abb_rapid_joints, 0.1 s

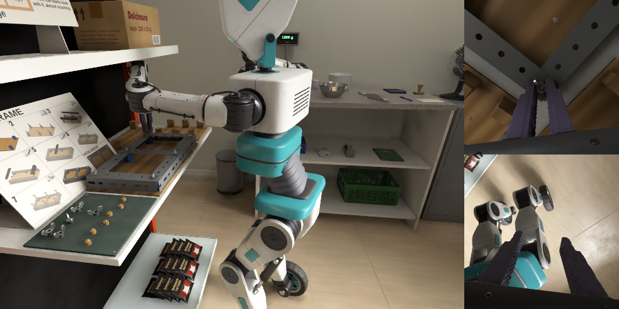R joints 100 81 -73 131 -53 110 -91, 231 -294 107, -26 14 -96, -49 -87 0, 56. L joints 95 16 -80 61 88 -101 -155, 575 113 64, 0 0 -100, 34 94 0, 14. Torso joints 317. Base. Camera -322 892 435, 47 -79 -40, -86 -51 -1
T_ROB_R: MoveAbsJ [100.0,81.4,-73.4,131.1,-52.7,110.1,-91.4], vmax, fine, tool0;
T_ROB_R: g_MoveTo 56.2;
T_ROB_L: MoveAbsJ [94.5,15.9,-80.3,60.7,88.4,-101.4,-154.8], vmax, fine, tool0;
T_ROB_L: g_MoveTo 14.3;
Set_torso [317.0];
Set_base [0.0,0.0,0.0];

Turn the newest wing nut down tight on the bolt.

T_ROB_L: MoveAbsJ [94.4,15.9,-80.0,60.8,88.2,-101.5,-163.4], vmax, fine, tool0;
T_ROB_L: g_MoveTo 47.3;
